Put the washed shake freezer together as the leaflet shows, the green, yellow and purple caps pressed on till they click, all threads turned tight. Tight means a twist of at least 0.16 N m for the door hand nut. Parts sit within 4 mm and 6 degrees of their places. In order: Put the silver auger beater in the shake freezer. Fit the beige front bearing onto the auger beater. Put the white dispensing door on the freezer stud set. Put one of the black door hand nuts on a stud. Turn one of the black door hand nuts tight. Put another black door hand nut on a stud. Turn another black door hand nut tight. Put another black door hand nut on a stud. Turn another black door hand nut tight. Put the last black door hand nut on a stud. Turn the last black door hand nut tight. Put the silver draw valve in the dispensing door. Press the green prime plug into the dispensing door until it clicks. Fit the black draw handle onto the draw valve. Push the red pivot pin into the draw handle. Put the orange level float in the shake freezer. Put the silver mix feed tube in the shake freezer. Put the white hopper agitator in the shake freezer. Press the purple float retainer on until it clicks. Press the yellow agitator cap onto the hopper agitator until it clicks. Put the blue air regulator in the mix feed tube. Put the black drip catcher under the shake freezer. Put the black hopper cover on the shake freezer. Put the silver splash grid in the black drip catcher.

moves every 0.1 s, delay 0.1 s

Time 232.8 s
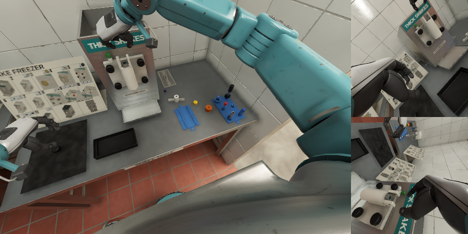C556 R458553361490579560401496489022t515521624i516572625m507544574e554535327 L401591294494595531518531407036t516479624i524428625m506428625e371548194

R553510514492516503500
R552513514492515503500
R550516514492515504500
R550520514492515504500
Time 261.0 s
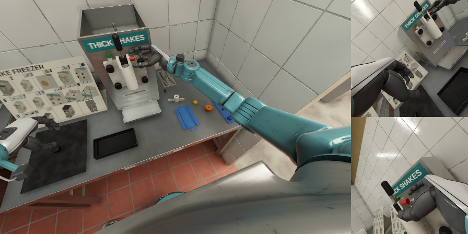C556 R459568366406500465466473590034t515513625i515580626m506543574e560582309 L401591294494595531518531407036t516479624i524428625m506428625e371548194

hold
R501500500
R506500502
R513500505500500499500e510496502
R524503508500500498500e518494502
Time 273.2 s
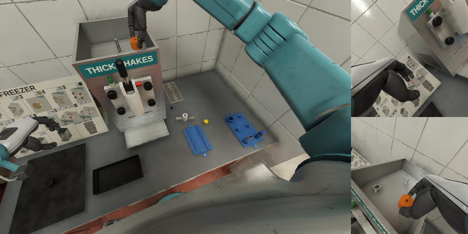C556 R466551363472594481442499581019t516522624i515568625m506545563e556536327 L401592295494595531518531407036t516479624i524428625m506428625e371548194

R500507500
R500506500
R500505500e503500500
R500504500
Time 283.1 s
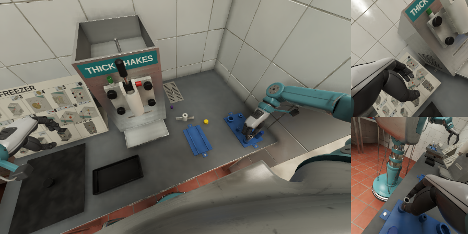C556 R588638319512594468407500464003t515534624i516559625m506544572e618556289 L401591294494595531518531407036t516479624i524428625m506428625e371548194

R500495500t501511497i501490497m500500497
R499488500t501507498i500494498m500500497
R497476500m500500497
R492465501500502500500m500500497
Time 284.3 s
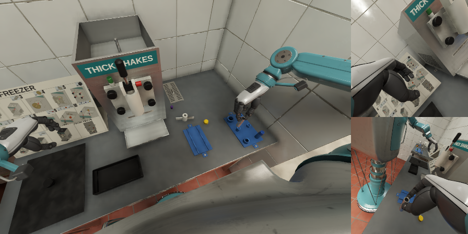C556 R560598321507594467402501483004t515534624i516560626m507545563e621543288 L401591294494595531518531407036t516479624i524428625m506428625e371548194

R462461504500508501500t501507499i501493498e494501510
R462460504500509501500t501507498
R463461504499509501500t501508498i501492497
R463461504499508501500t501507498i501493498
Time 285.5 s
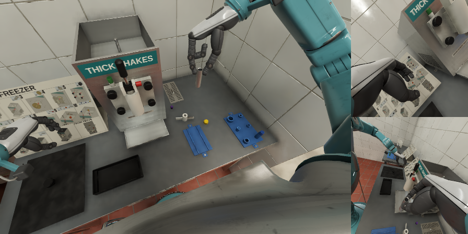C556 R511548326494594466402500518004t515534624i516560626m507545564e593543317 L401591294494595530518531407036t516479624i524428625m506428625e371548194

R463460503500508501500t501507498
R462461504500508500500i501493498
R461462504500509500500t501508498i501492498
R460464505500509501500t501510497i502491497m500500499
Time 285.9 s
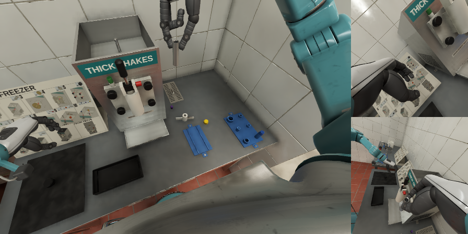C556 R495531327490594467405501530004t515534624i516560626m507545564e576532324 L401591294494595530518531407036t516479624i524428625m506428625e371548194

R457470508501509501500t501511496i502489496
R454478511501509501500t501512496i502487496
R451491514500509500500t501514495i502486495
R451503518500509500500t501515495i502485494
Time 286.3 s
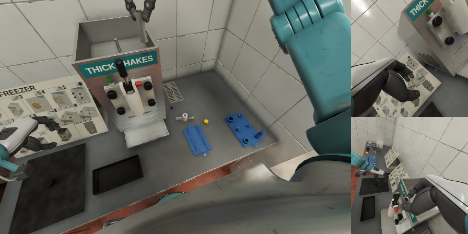C556 R475521332486594468409501542003t515534624i516559625m507545563e558523326 L401591294494595531518531407036t516479624i524428625m506428625e371548194

R453515521501509501500
R455522522501509501500
R457527522501508501500e472505497
R458529522501508501500e471505496
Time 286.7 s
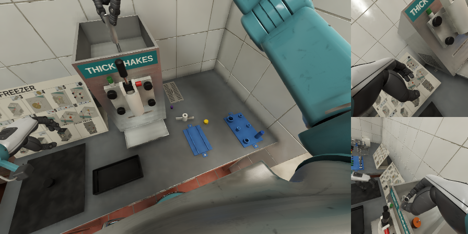C556 R453531342482594471416500554003t515534624i516559625m507545563e544523325 L401592295494595531518531407036t516479624i524428625m506428625e371548194

R459530522501507501500
R461531521501507501500
R468531517501506501500
R476530513500505500500
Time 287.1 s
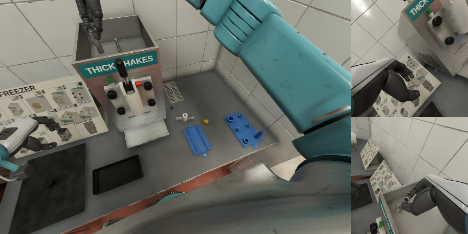C556 R439541348479594473421500561003t515534624i516559625m507545563e530525322 L401591294494595530518531407036t516479624i524428625m506428625e371548194

R487524508
R495518504
R499509502t502513496i502488496
R500503501501500501500t501508498i501492498
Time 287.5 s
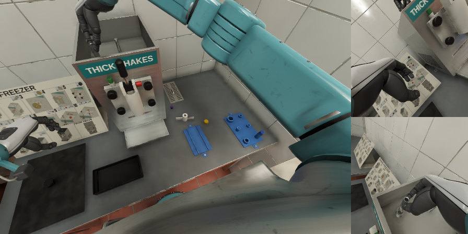C556 R435549351479594473422500563003t515534624i516559625m507545563e527529321 L401591295494595531518531407036t516479624i524428625m506428625e371548194

Rt501506498i501494498
hold
Ri501493498
Rm500500501
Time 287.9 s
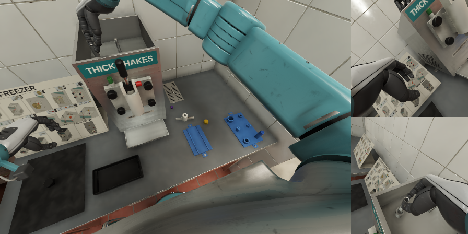C556 R435549351478594474422499563004t515533624i516559625m507545563e527529321 L401591295494595531518531407036t516479624i524428625m506428625e371548194

hold
hold
R501504500
R502508500
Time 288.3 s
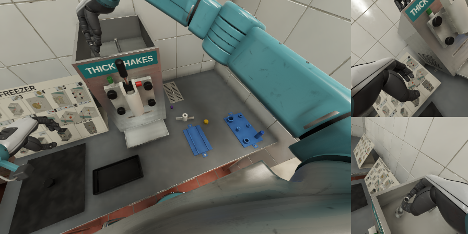C556 R435550351478594474422499563004t515534624i516560625m507545564e528530321 L401591295494595531518531407036t516479624i524428625m506428625e371548194

R502510500499500501500
R501509500
R500507500
R500505500
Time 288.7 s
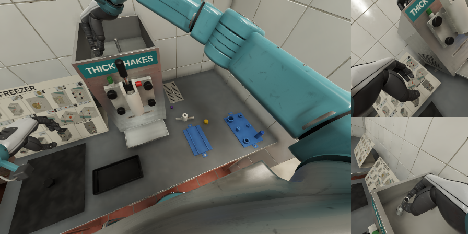C556 R436553351477593473422499563004t515534624i516560625m507545564e529532322 L401591294494595531518531407036t516479624i524428625m506428625e371548194

R500503500
hold
hold
R500504500
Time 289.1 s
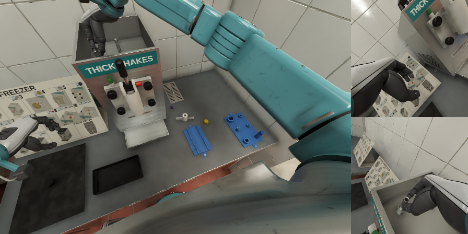C556 R436554351477593473422499563004t515534624i516560625m507545564e529533322 L401591295494595531518531407036t516479624i524428625m506428625e371548194

R500507500
R500508500
R500507500
hold
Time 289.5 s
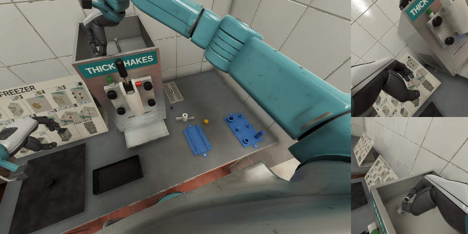C556 R436557351477593473422499563004t515534624i516560625m507545564e530535322 L401591295494595531518531407036t516479624i524428625m506428625e371548194

R500502500
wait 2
Rt500505499i501494498
Rt500502500i500498500
Rt500499500i500501500
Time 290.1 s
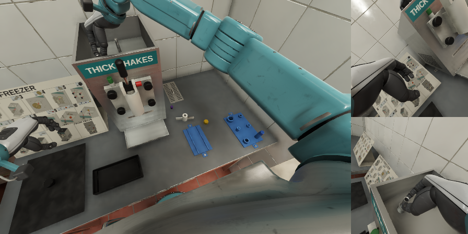C556 R436558351477593473422499563004t515533624i516560625m507545564e530535322 L401591295494595531518531407036t516479624i524428625m506428625e371548194

Rt500499500i500502500
Rt500498500i500502500
Rt500498500i499503500
Rt500496500i499504500
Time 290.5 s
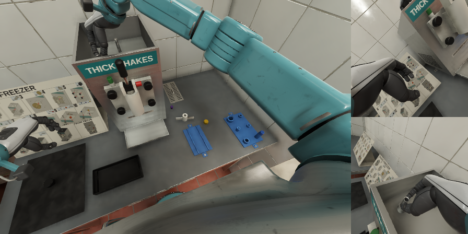C556 R436558351477593473422499563008t515531624i515563626m507545564e530535322 L401591295494595531518531407036t516479624i524428625m506428625e371548194

Ri500503500
Rt500498500i500503500m500500502
Rt500499500m500501504
Rm500499506
Rm499500504
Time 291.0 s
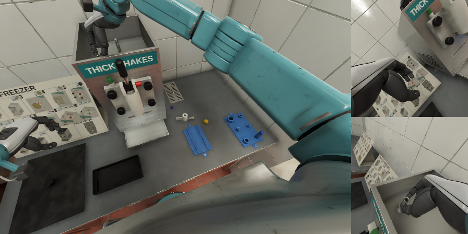C556 R436558351477593473422499563013t515528624i515566626m507545566e530535322 L401591295494595531518531407036t516479624i524428625m506428625e371548194

R500499500m500498505
R502494501m500499504
R504487502m500499504
R507476502
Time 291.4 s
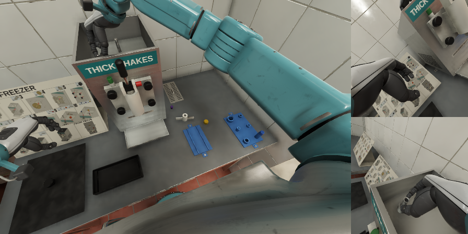C556 R436556351477593473422499563012t515528624i515567626m507543572e530534322 L401591295494595531518531407036t516479624i524428625m506428625e371548194

R513467501501501500500e509480503
R528468501503505499500e528483507
R542474504505508499500e541489510
R551482507507510499500
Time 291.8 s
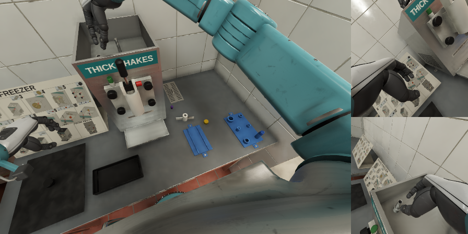C556 R445544352476594477425497566012t515528624i515567626m506543574e541527325 L401591295494595531518531407036t516479624i524428625m506428625e371548194

R554488508508511499500
R554495509508511498500
R554500509507511498500
R554505510507511498500
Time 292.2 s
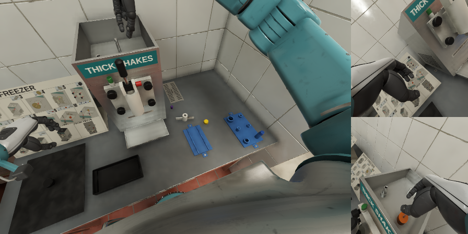C556 R468539356475597493437490577012t515528624i515567626m506543574e562528326 L401591294494595531518531407036t516479624i524428625m506428625e371547194

R554509510507511498500e549506492
R553513509507511499500e547506489
R552515509508511499500
R551517509508511498500
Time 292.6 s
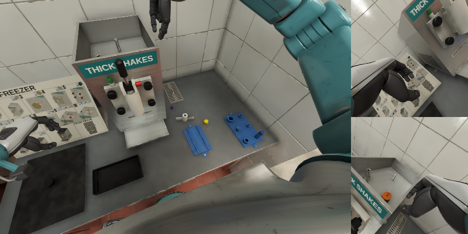C556 R491544361476597508450481585012t515528624i515567626m506543574e583532322 L401591294494595531518531407036t516479624i524428625m506428625e371548194

R551518509507511498500
R551518509507511498500
R551518509507511499500
R551517509507511499500
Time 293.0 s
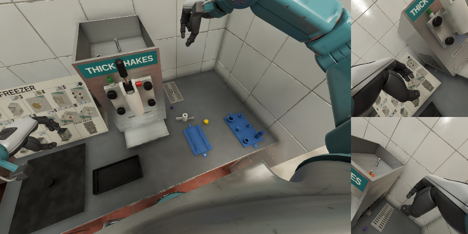C556 R513551366481596522464472589012t515528624i515567626m506543574e600536313 L401591294494595531518531407036t516479624i524428625m506428625e371548194

R551517509507511498500
R551518509508511498500
R551518509508511499500
R551518510508511499500
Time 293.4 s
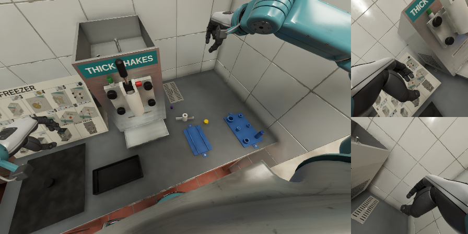C556 R535559370487592536479462590012t515528624i515567626m506543574e614538300 L401591294494595531518531407036t516479624i524428625m506428625e371548194

R549517510507511499500
R545516508506510499500
R539514507506509498500
R528510505505507499500
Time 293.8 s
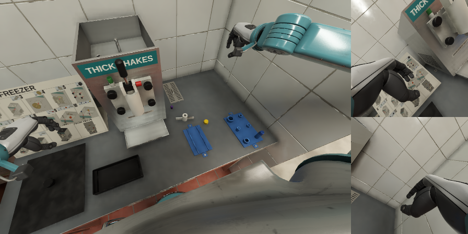C556 R555565375494588546492453588012t515528624i515567626m506543574e622536289 L401591294494595531518531407036t516479624i524428625m506428625e371548194

R517506503503504499500
R508503501
R502501501500501500500
hold
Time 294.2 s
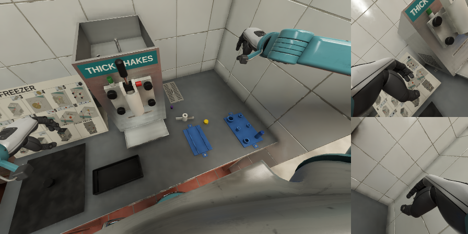C556 R562568376498586550495450586012t515528624i515567626m506543574e623535286 L401591294494595531518531407036t516479624i524428625m506428625e371548194

hold
B499501500
B499507500
B500518500
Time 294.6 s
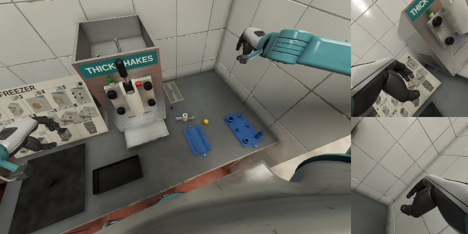C556 R562568376498587550496450586012t515528624i515567626m506543574e622535286 L401591294494595530518531407036t516479624i524428625m506428625e370548193

B500531501
R497499499 B500543501
B500552501
B500558501
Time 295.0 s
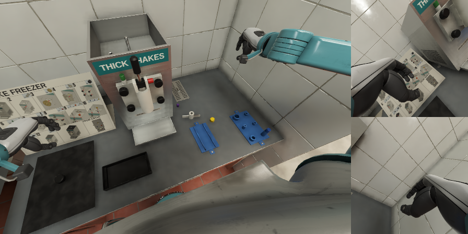C556 R562568376497587550496450586012t515528624i515567626m506543574e620535285 L401591294494595530518531407036t516479624i524428625m506428625e367548193

B500561501
B500560501
B499557501
B499551501
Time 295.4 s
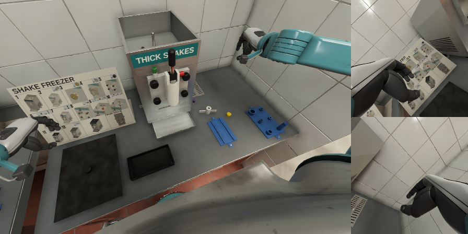C556 R562568376498587550496450586012t515528624i515567626m506543574e621535285 L401591295494595531518531407036t516479624i524428625m506428625e368548193

B500542501
B500531500
B500519500
hold
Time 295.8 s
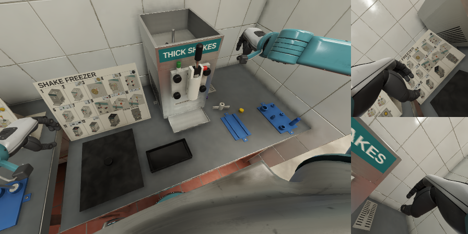C556 R562567376498587550496450586012t515528624i515567626m506543574e624535287 L401592295495595531518531407036t516479624i524428625m506428625e371548194

hold
hold
hold
hold
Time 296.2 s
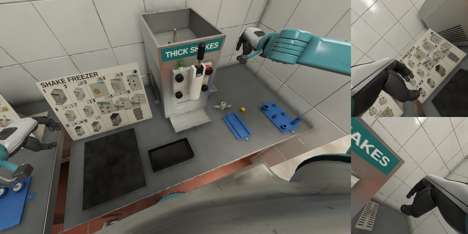C556 R562568376498587550496450586012t515528624i515567626m506543574e623535286 L401591294494595530518531407036t516479624i524428625m506428625e370548194

hold
hold
R501505500499501501500t500496500i500503500
R503512499498502503500t500491500i500508500
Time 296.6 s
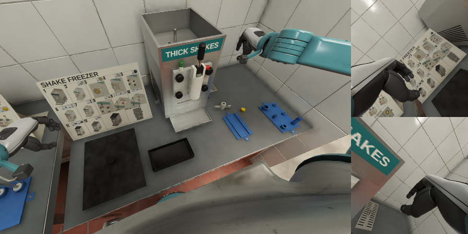C556 R562568376498587550496450587012t515528624i515567626m506543574e623535287 L401591294494595531518531407036t516479624i524428625m506428625e371548194

R506523499495504505500t500486500i500513500
R508533498493507507500t500487500i500513500
R510543498491508509500t500491500
R512549497490509510500
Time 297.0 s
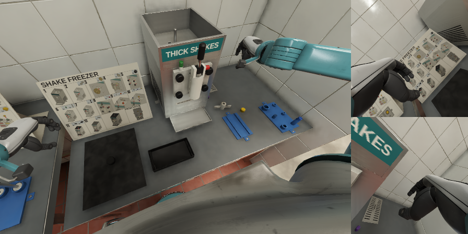C556 R564579375494590543507457590033t515514624i515580626m506543574e623537287 L401591294494595531518531407036t516479624i524428625m506428625e371548194

R513551497489510511500
R513552497489510511500
R513552497489510511500
R512552497489510511500
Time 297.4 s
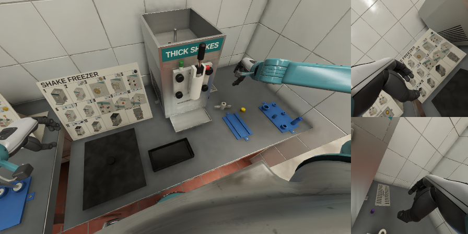C556 R569602374484594530525475593036t515512624i515582626m506543574e622541288 L401591294494595531518531407036t516479624i524428625m506428625e371548194

R512552497489510511500
R511551497490509510500
R507546499492508508500
R503539500494505505500
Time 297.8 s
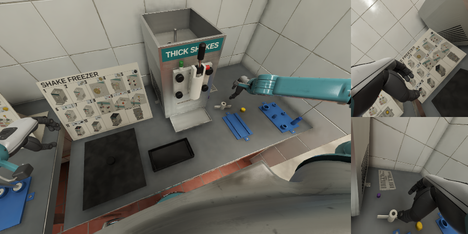C556 R574623372473594518541495591036t515512624i515582626m506543574e619547292 L401591294494595531518531407036t516479624i524428625m506428625e371548194

R500527501497503503500
R499516501e494506506
R498507501
R499502501
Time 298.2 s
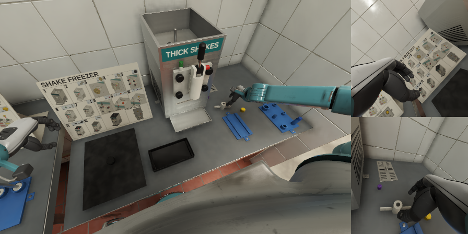C556 R574634372469594515544500590036t515512624i515582626m506543574e616551294 L401591295494595531518531407036t516479624i524428625m506428625e371548194

hold
hold
hold
hold
R498505501t500504500i500498500
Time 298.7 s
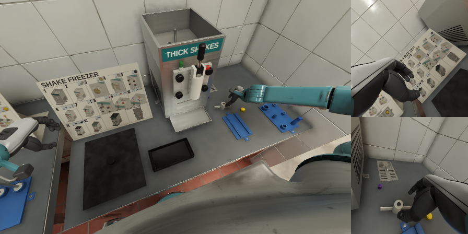C556 R573634372469594515545500590036t515512624i515582626m506543574e616551294 L401592295494595531518531407036t516479624i524428625m506428625e371548194

R496511502t500506500i500496500
R494517503t500506500i500496500
R494519503i500495500
R494518502t500501500i500497500
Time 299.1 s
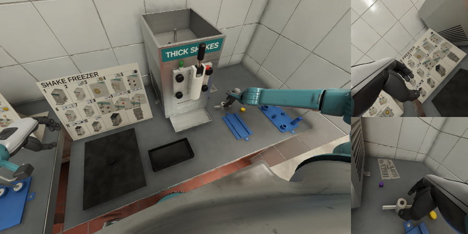C556 R571641374469594515544500590029t515517624i515578626m506543574e613556296 L401592295494595531518531407036t516479624i524428625m506428625e371548194

R496514502t500506499i500492499m500500499
R498507502t500501500i500498500m500500501
hold
hold
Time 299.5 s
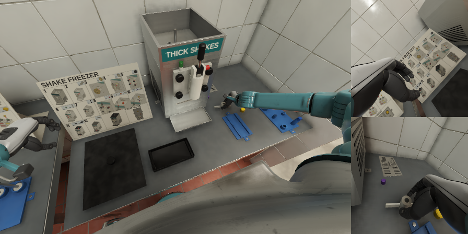C556 R570644374469594515544500590025t515519624i515574626m506543574e611558297 L401592295494595531518531407036t516479624i524428625m506428625e371548194

R499500499t500502500i500497500
Rt500504500i500494500
R500500500
Rt500504500i500494500
Rt500504500i500494500
